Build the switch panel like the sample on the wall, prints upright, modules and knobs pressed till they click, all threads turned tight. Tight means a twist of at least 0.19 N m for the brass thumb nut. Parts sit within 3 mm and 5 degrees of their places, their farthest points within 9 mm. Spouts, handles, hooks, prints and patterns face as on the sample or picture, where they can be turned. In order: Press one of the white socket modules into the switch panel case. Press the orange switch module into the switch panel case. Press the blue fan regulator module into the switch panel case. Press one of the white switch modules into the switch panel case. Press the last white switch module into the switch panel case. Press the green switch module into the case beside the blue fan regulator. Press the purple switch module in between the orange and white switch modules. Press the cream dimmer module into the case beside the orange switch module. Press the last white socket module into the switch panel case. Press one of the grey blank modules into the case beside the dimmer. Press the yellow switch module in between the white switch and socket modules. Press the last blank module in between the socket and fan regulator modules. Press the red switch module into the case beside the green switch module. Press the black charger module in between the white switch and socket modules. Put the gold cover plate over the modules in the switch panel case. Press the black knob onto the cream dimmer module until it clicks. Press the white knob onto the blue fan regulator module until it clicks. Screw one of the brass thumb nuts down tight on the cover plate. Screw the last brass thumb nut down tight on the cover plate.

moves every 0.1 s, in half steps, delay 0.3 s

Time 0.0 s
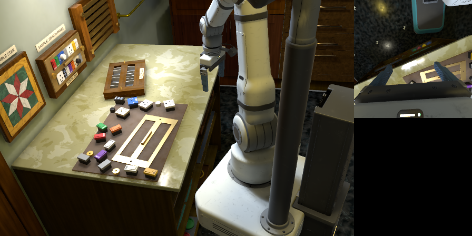C537 R517677535500600500442499418110e535562463

hold
B500500498
B499500491
B499500481
B498500468
R503500501 B497500456
B496500444
B496500433
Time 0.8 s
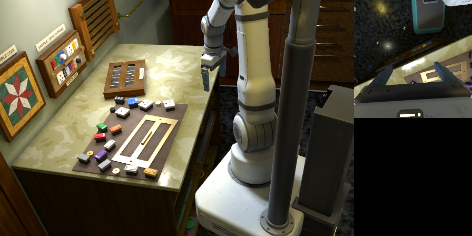C537 R519677536500600500441500419110e536562463

B496499422
B495499412
R503500501 B495499402
B494499395
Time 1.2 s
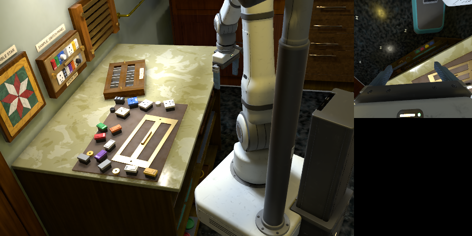C537 R531677538500600500433499426110e540562464

B494498389
R500500500500502500500 B494498383
B494498379
B493498374
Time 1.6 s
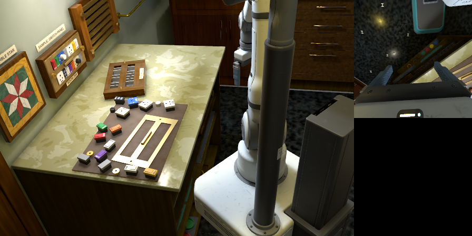C537 R550677538500600500421499438110e547562464

B493498374
B493498373
B494497372
B495496376
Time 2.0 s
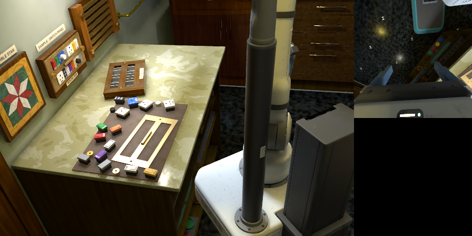C537 R579677534500600500408499461110e556562463

B493497382
B492498390
B494495399
B494494410
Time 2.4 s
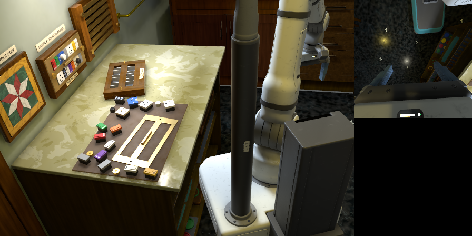C537 R605677524499600500401499485110e565562460

B492497423
B493495431
R498498501 B495493444
B495494455
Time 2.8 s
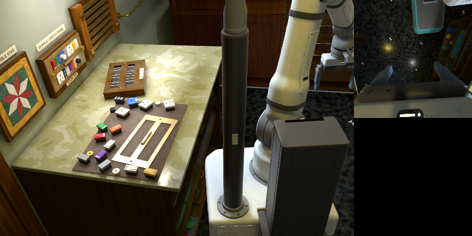C537 R622678512499600500400499503110e571562456

R495498498500498500500 B496495463
hold
B502493481
R502502503 B508493480
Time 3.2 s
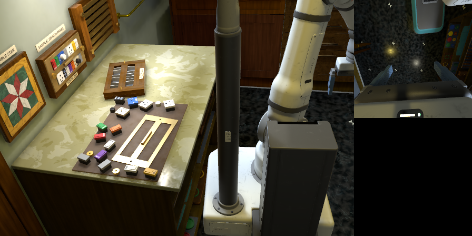C537 R631677502499600500401499515110e574562452

B517493476
B524493474
B531494472
B537495466
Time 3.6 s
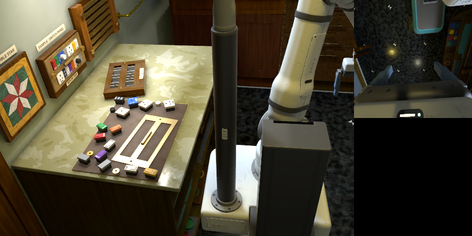C537 R635677498499600500402499520110e576562452

B543494459
B547494451
B551494444
B554493439
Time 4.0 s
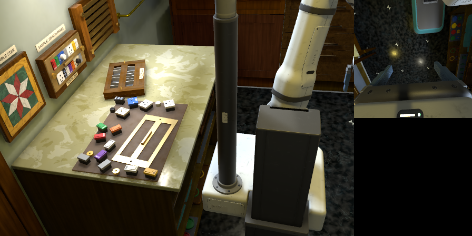C537 R646677504499600500405499530110e583562462

R503502501 B554493438
R502502499 B552494438
B551492439
B550491446
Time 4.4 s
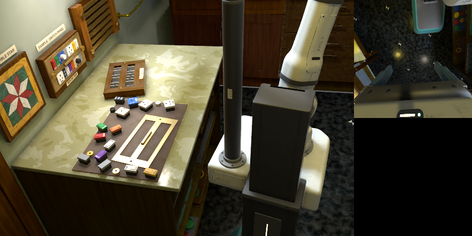C537 R664677511499600500410499544110e594562479

B545492453
B540492459
B535490470
B530489476
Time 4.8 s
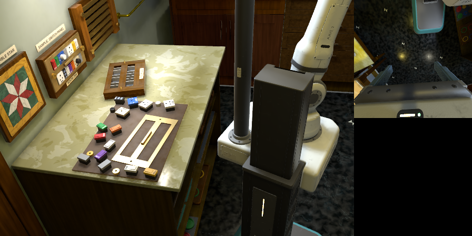C537 R682677512499600500420499559110e607562493

R500500500 B523489483
R497498502 B516489493
hold
B506488507
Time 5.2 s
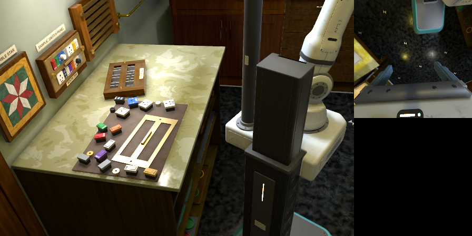C537 R692677511499600500427499568110e617562501

B506488511
B508488517
R501500502 B509488526
B511488537
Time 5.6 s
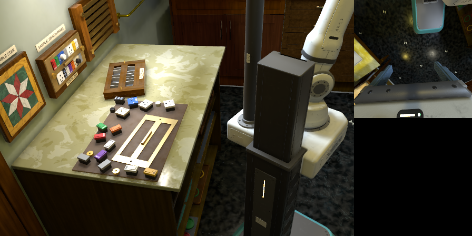C537 R694677512499600500427499569110e620562504

B513489546
B516489557
R499500503 B518489567
R499500503 B520490579
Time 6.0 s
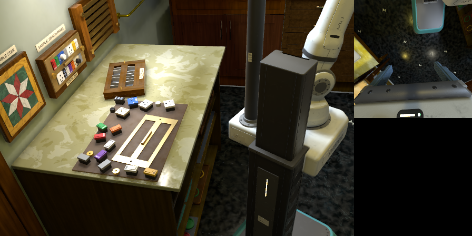C537 R695677517499600500425499567110e621562506

B522491589
B523492598
B525493605
R500500500 B527494612
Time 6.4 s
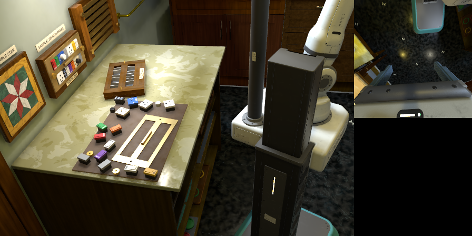C537 R696677531499600500420499560110e624562513

R499500503500498500500 B529495620
B530496627
B530497632
B533500634
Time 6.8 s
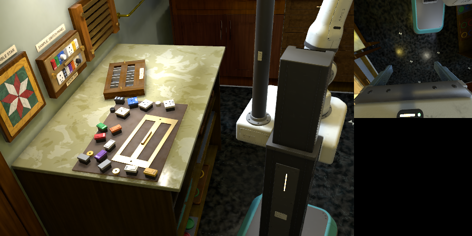C537 R695677550499600500413499549110e626562524

B533501637
B532500639
B533504641
B536508633
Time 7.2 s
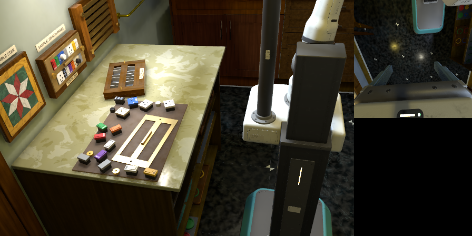C537 R685677585499600500403499526110e625562540

B533504627
B532505629
B537512617
B535510607
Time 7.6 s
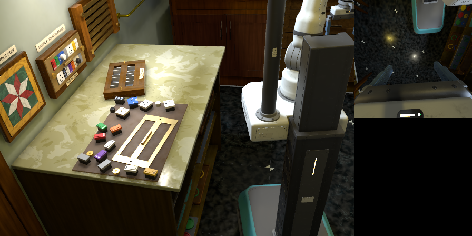C537 R664677620500600499400500497110e619562559

B532504602
B534510600
B535515587
R479500503 B531507578
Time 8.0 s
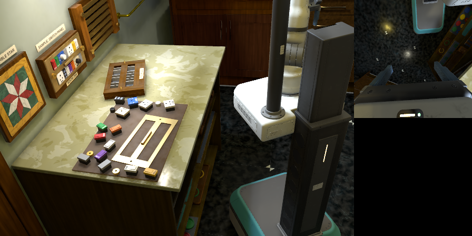C537 R631677647500600499406500466110e608562575

B531508580
B532515571
B529513576
B527510579
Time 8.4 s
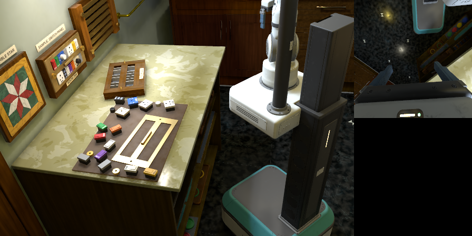C537 R599677664499600500419499442110e593562589

B529516572
B527517570
B523513567
B522516563
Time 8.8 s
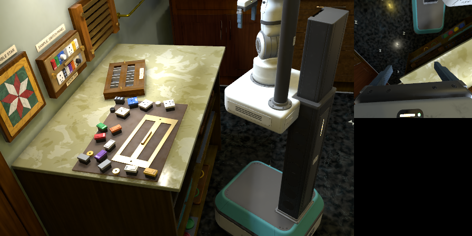C537 R571677671499600499432499427110e578562597

B521520554
B518518553
R506500503500502500500 B516518552
B516521542
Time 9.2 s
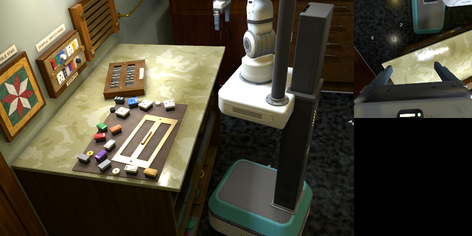C537 R540677673499600499448499414110e562562602

B513521540
B510520534
B508522527
B507523519
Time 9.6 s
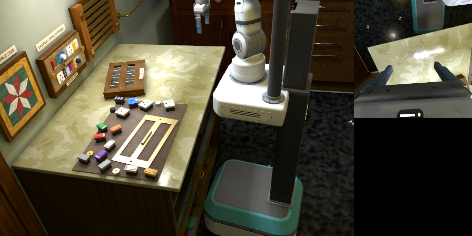C537 R516677669500600499462499408110e550562603

R498500497 B504523517
B503523514
B502524510
hold
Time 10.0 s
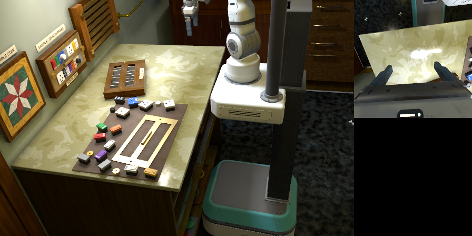C537 R501677665500600499471500404110e543562603

hold
hold
hold
hold
